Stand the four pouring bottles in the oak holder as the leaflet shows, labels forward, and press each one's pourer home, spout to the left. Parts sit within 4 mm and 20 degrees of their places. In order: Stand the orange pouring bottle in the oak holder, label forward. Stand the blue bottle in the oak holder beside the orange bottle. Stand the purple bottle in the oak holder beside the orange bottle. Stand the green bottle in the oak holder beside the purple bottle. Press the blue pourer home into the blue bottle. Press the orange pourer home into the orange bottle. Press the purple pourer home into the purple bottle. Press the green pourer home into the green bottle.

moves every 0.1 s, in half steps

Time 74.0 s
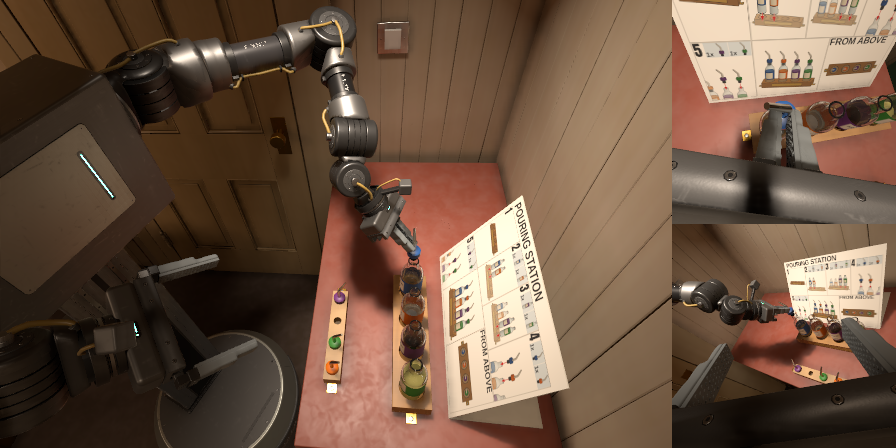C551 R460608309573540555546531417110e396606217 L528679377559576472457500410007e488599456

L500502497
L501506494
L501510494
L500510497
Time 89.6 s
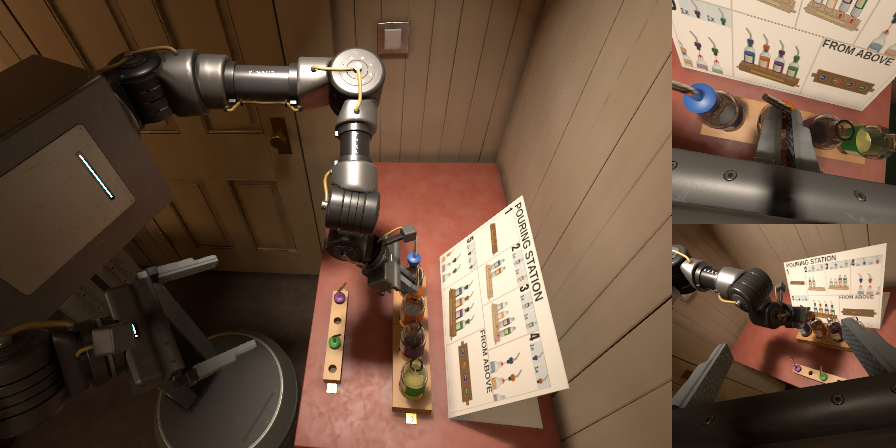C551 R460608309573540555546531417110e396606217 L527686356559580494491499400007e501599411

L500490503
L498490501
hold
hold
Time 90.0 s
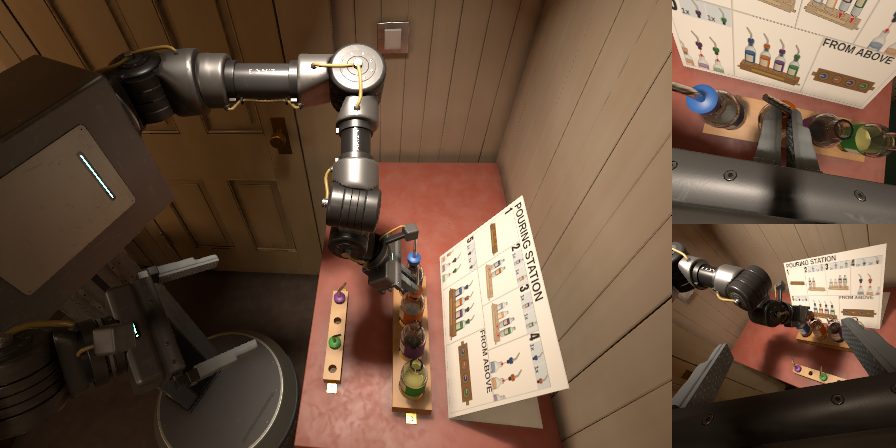C551 R460608309573540555546531417110e396606217 L527685356558581494491500400007e502597411

hold
L501504502
L501510502
L498510501
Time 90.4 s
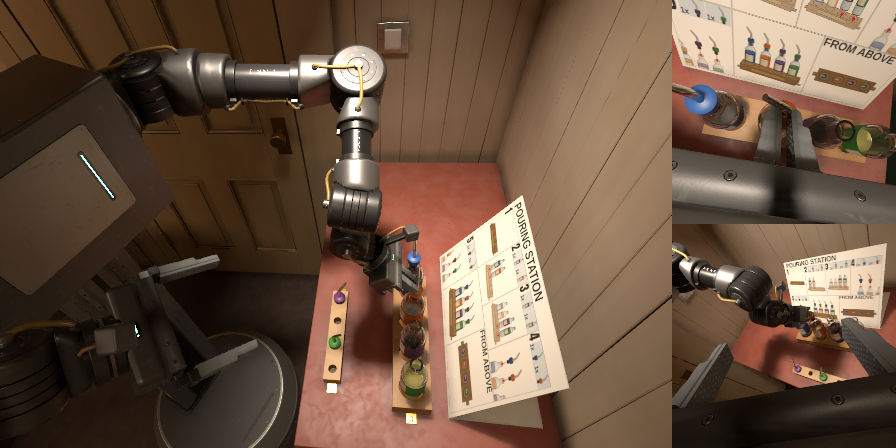C551 R460608309573540555546531417110e396606217 L528686356559581494491500400007e502597411

L498504501502500499519
hold
hold
hold
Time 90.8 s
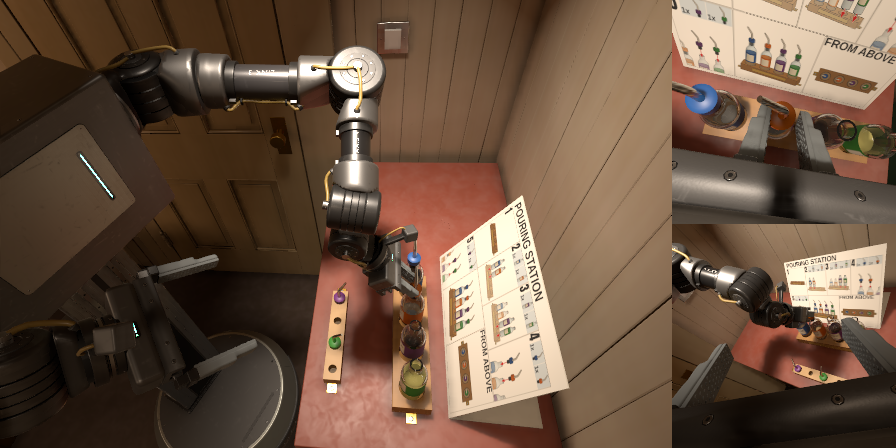C551 R460608309573540555546531417110e396606217 L527687356559581495491500400026e502597411

hold
hold
hold
L490488500
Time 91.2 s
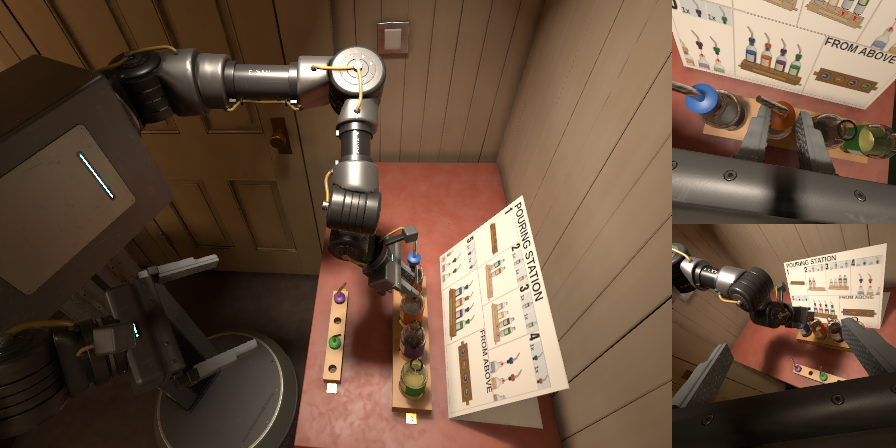C551 R460608309573540555546531417110e396606217 L527687356559581495491500400026e502597411

L481478501500502500500
L466474507498510501500
L456480517499520498503
L453498524499530498500
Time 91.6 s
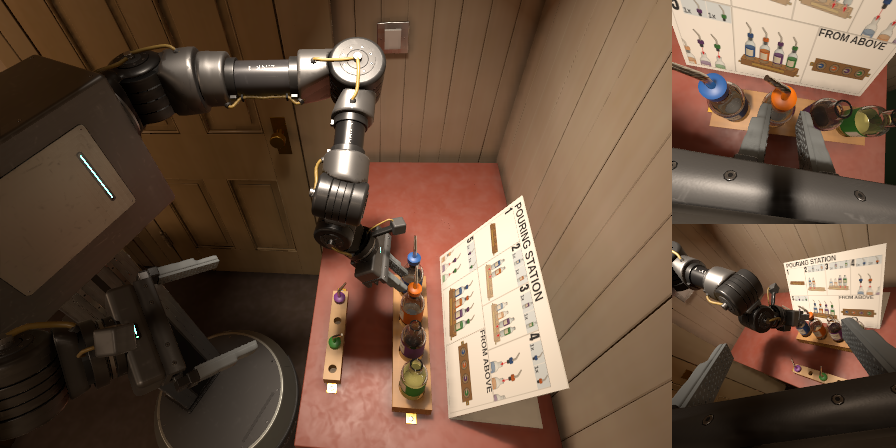C551 R460608309573540555546531417110e396606217 L520682358559580489482500402027e502595414

L455520527499538498504
L460532531497542500500
L462534529497542500500
L462532529496542498500
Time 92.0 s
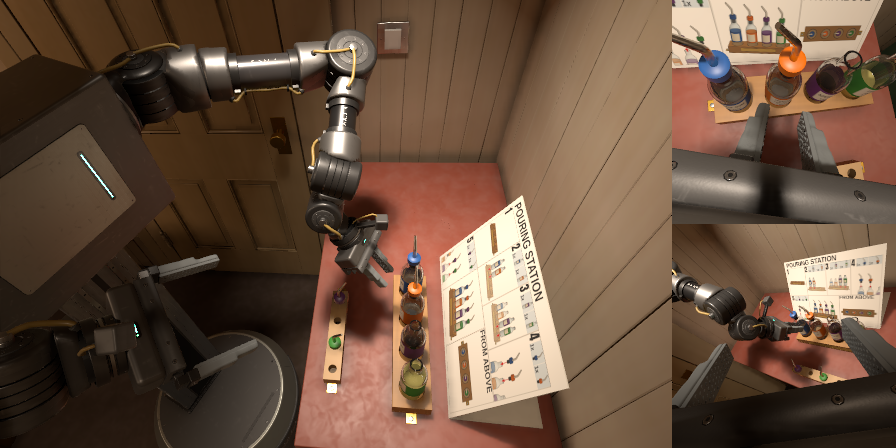C551 R460608309573540555546531417110e396606217 L512688364554580473456499410030e498601434

L458532527498542497500
L459530529498542497503
L459530529496542498500e452518588
L462530529496542498500e456512576
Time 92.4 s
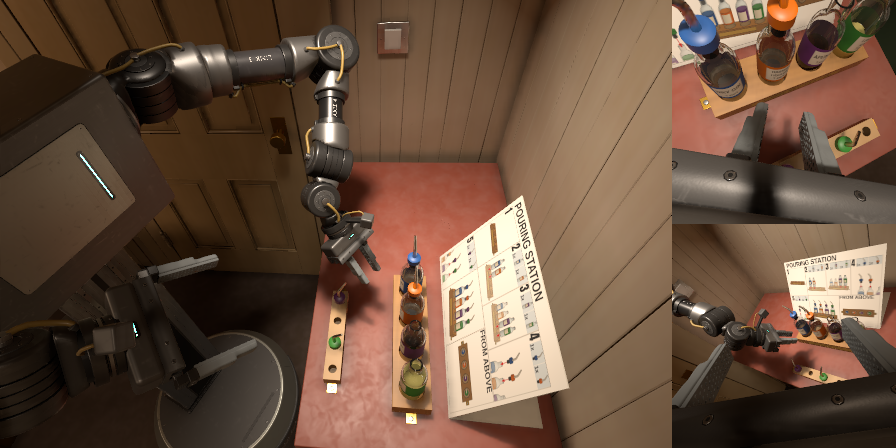C551 R460608309573540555546531417110e396606217 L504694369545579458433499426033e489607454

L461532528496542498500
L459534529496542498500
L458532530496542498503
L458532530498544497500
